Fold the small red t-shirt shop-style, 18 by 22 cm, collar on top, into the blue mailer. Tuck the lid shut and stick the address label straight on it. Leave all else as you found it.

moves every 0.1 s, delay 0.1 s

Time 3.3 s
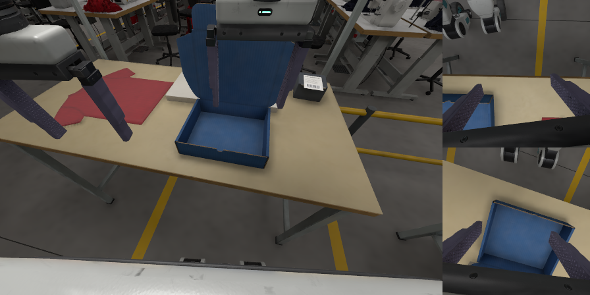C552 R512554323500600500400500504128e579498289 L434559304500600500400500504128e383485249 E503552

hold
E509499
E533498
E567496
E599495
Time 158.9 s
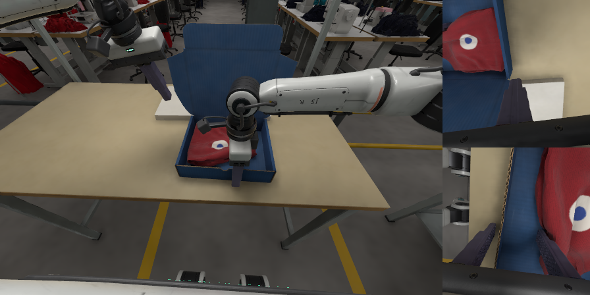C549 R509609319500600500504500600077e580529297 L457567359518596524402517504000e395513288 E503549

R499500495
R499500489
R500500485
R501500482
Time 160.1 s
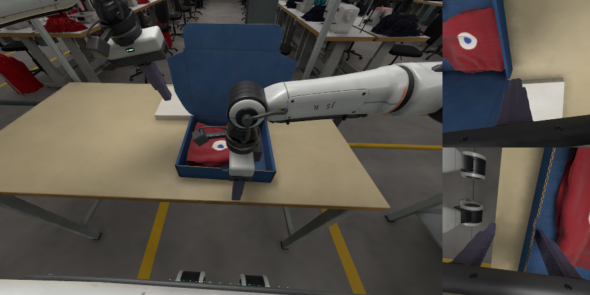C549 R508604306500600500504500600077e582525296 L457567359518596524402517504000e394513288 E503549

R499463503
R499468504
R500481503e499487497
hold
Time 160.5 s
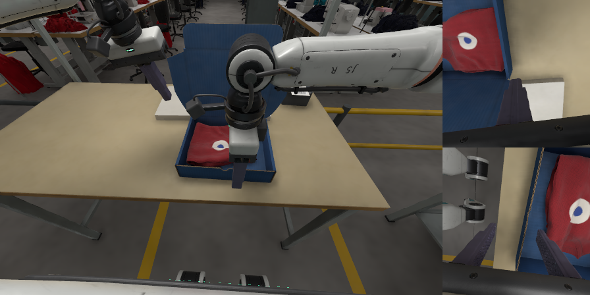C549 R508588307500600500504500600077e582518294 L457567359518596524402517504000e395513288 E503549

R500500500
hold
R500500501500500500496
R501499507
R502499513500500500490
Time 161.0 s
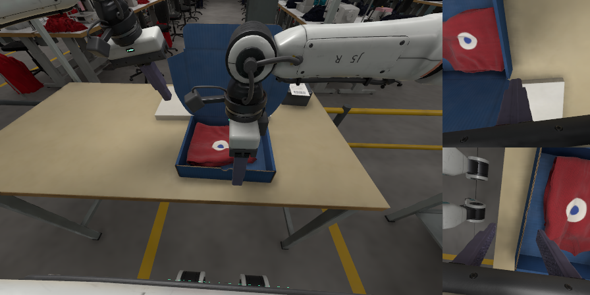C549 R508587308500600500504500600077e582516294 L457567359518596524402517504000e395513288 E503549

R503499518
R504499522500500500493
R505499524
R506500525500500500493
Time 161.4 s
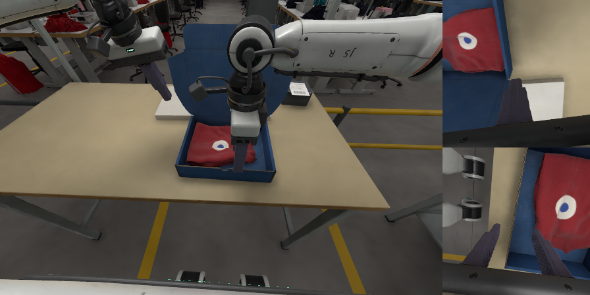C549 R509586315500600500504500600061e581517294 L457567359518596524402517504000e395513288 E503549

R506501526
R506503526501500500494
R507505524
R507505522500500500496
